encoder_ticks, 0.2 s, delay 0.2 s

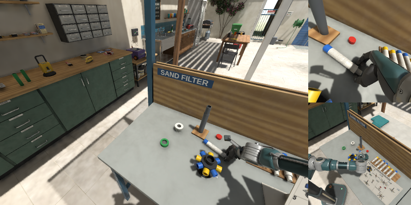R joints 67 85 -108 98 38 -35 103, 437 -478 18, 8 23 -97, 65 -75 -12, 40, tips 15 20 124, 24 74 125, 6 76 123, -10 41 63, -22 40 56. Torso joints 808. Base. Camera 137 -18 683, 79 -11 -61, -14 -99 0
2815,3018,819,3167,2479,1649,3216,40,15,20,124,24,74,125,6,76,123,-10,41,63,-22,40,56,808,0,0,2048

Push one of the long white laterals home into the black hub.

2828,3039,830,3182,2510,1638,3177,43,15,21,124,24,72,126,6,82,126,-10,41,65,-22,40,58,808,0,0,2048
